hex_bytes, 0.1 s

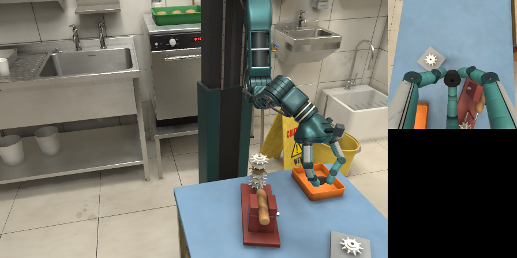R 301 520 634, 9 85 -51, -96 21 17, 25, tips 0 -22 152, 18 10 152, -18 10 152. Base. Camera 1591, -1 50 86, 100 2 0

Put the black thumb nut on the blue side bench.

72F7838748197D8809EE3800800800800800800800800800800800800
